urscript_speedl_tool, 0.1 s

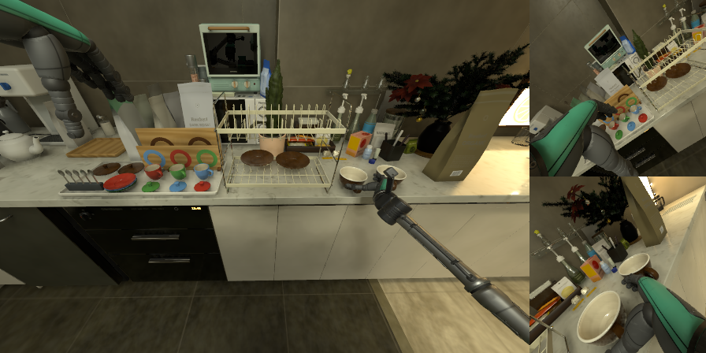R 377 417 551, -37 37 86, 92 -1 39, 96, tips 15 -25 115, 21 119 116, 4 119 117, -13 120 114, -28 114 95. L -250 75 282, 0 99 17, 0 17 -99, 96, tips 15 12 123, 21 -106 124, 4 -106 125, -13 -107 122, -28 -104 102. Base. Head 0 30. Camera 472, 0 58 81, 100 0 0

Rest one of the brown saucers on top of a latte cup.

speedl(in_tool([-0.011, -0.001, -0.074, 0.00, 0.00, 0.00]), a=5) # right
rq_move(0) # right
set_thumb([0.000, 0.000, 0.000]) # right
set_index([0.000, 0.000, 0.000]) # right
set_middle([0.000, 0.000, 0.000]) # right
set_ring([0.000, 0.000, 0.000]) # right
set_little([0.000, 0.000, 0.000]) # right
speedl(in_tool([0.000, 0.000, 0.000, 0.00, 0.00, 0.00]), a=5) # left
rq_move(0) # left
set_thumb([0.000, 0.000, 0.000]) # left
set_index([0.000, 0.000, 0.000]) # left
set_middle([0.000, 0.000, 0.000]) # left
set_ring([0.000, 0.000, 0.000]) # left
set_little([0.000, 0.000, 0.000]) # left
set_base([0.000, 0.000, 0.00])
set_head([0.00, 0.00])
